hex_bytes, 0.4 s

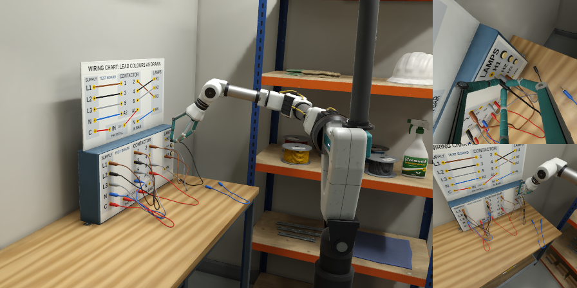R -165 450 1858, -53 82 21, 77 57 -29, 15, tips 0 -20 200, 10 3 196, -10 3 196. Base. Camera 1525, 1 24 97, 100 -5 0

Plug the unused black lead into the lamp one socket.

809777851800800800FFF800800800800800800800800800800800800
